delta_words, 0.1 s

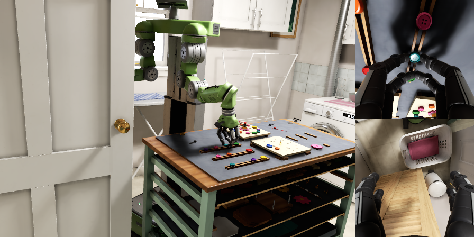R -575 418 1748, 0 100 0, 34 0 -94, 126, tips 18 -74 147, 18 74 147, -18 74 147, -18 -74 147. L 273 487 1345, 14 98 13, -67 0 74, 15, tips 18 15 147, 18 -16 146, -18 -5 143, -18 6 143. Base. Camera 522, 2 27 96, 100 -6 0

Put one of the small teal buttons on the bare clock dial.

R right 0t500500500i500500500m500500500r500500500 L up 8 close 15t500486494i500519492m500509496r500491495 B500500500
